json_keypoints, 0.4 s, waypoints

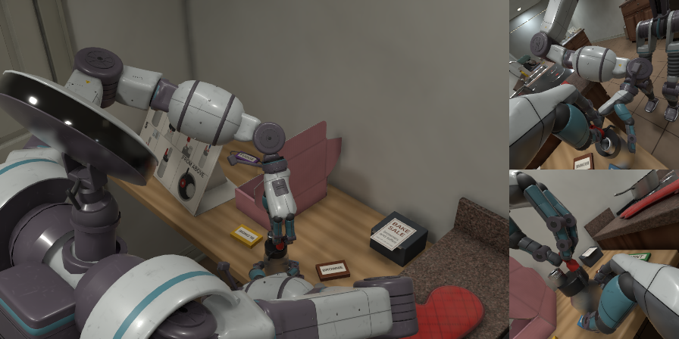R 584 105 69, 73 56 -38, 61 -79 0, 59, tips 22 17 153, 30 97 155, 6 96 154. L 584 95 194, 2 1 -100, 45 89 2, 5, tips 22 -46 153, 34 -70 154, 8 -72 154. Base. Camera -280 -701 1299, 56 57 -60, 69 -72 -3
{"right": {"points": [495.7, 37.6, 114.3, 559.6, 136.8, 68.9, 607.8, 73.9, 68.6], "thumb": [21.7, 16.7, 153.3], "index": [29.6, 96.6, 154.6], "middle": [6.4, 96.2, 154.5]}, "left": {"points": [581.9, 94.6, 313.8, 589.8, 106.4, 194.0, 578.8, 84.5, 193.6], "thumb": [22.4, -46.1, 153.0], "index": [33.7, -69.9, 153.9], "middle": [8.0, -72.0, 153.8]}, "base": [0.0, 0.0, 0.000]}

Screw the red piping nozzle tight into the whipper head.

{"right": {"points": [496.4, 37.0, 114.4, 564.6, 130.5, 69.0, 604.0, 79.1, 68.7], "thumb": [24.3, 51.5, 146.4], "index": [28.9, 73.8, 150.5], "middle": [7.4, 84.8, 152.4]}, "left": {"points": [584.6, 92.2, 312.8, 595.1, 95.8, 192.9, 575.5, 91.8, 192.7], "thumb": [20.5, -58.0, 149.0], "index": [32.7, -65.2, 152.3], "middle": [8.0, -65.8, 151.1]}, "base": [0.0, -0.1, 0.000]}
